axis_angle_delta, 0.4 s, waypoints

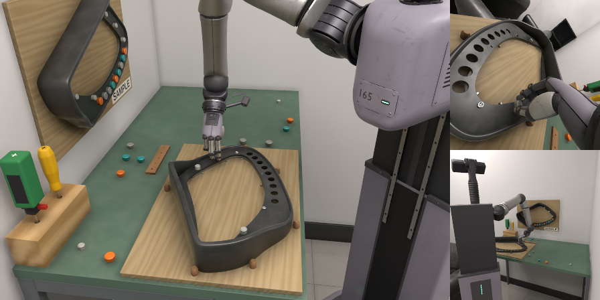R 242 -384 41, 0 0 -100, 65 76 -1, 8, tips 13 29 105, 20 49 106, 5 49 105, -8 35 50. Base. Camera 714 426 583, -46 -74 -49, -85 53 -1

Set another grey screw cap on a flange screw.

position: 0.0 0.0 -0.1; rotation: -0.31 0.76 -0.57 0.1; gripper: 1.8; thumb: 0.0 -0.6 0.0; index: 0.0 0.6 0.0; middle: 0.0 0.6 0.0; ring: 0.0 0.0 0.0
